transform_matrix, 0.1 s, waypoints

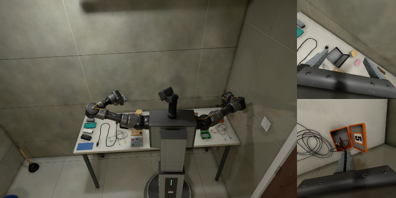R 533 -601 909, 18 -10 -98, 98 2 18, 5. L 409 462 1180, 68 5 -73, 34 -90 26, 110. Base. Camera -1006 103 2318, 79 5 -61, 4 -100 -4
right matrix: -0.002 0.984 0.181 0.533 0.995 0.020 -0.097 -0.601 -0.099 0.180 -0.979 0.909; gripper: 0.005
left matrix: 0.647 0.344 0.680 0.409 0.426 -0.903 0.052 0.462 0.632 0.255 -0.731 1.180; gripper: 0.110
base: 0.000 0.000 0.000

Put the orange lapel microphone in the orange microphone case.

right matrix: 0.122 0.976 0.181 0.532 0.990 -0.106 -0.097 -0.596 -0.076 0.190 -0.979 0.875; gripper: 0.006
left matrix: 0.647 0.344 0.680 0.410 0.425 -0.903 0.053 0.462 0.633 0.255 -0.731 1.181
